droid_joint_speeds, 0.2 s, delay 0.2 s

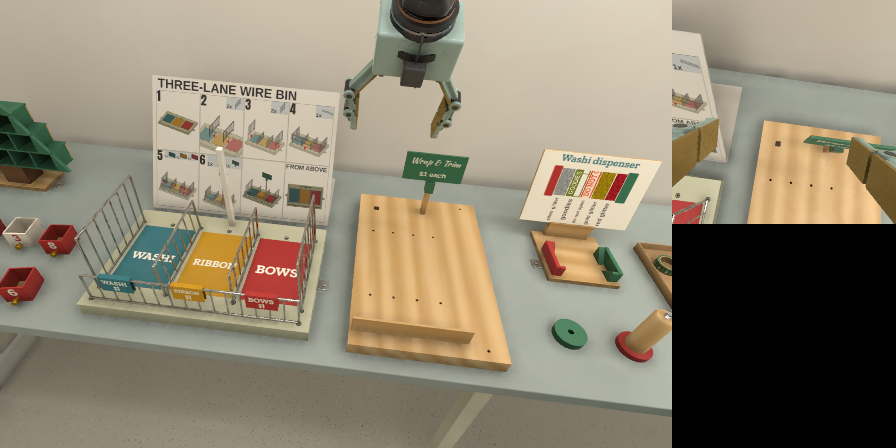R joints -1 30 109 -38 28 75, 845 -75 238, 32 -28 -90, -67 -74 -1, 145. Torso joints 143. Camera 373 439 603, 57 -46 -68, -59 -80 6

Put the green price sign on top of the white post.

[0.23, -0.03, 0.18, -0.14, -0.21, -0.04, 0.18, 0.000]
